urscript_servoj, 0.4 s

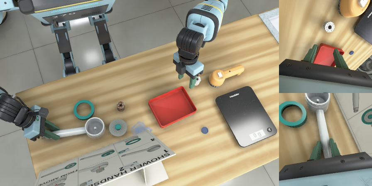R joints 81 47 -44 110 -106 75 -40, 553 -182 24, 30 48 -82, 95 -10 29, 26. L joints 111 68 -70 119 -103 92 159, 498 346 72, 25 5 -97, 90 34 25, 52. Torso joints 314. Base. Camera 874 6 997, -37 15 -92, 28 96 4
servoj([1.4196, 0.8278, -0.7765, 1.9278, -1.8576, 1.3098, -0.7045]) # right
rq_move(194) # right
servoj([1.9315, 1.1859, -1.2293, 2.0789, -1.8033, 1.6071, 2.7834]) # left
rq_move(134) # left
set_torso([0.314])
set_base([0.000, 0.000, 0.0000])

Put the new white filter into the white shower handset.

servoj([1.4193, 0.8277, -0.7767, 1.9275, -1.8582, 1.3093, -0.7054]) # right
rq_move(255) # right
servoj([1.9071, 1.2019, -1.2170, 1.8535, -1.6349, 1.7100, 2.8362]) # left
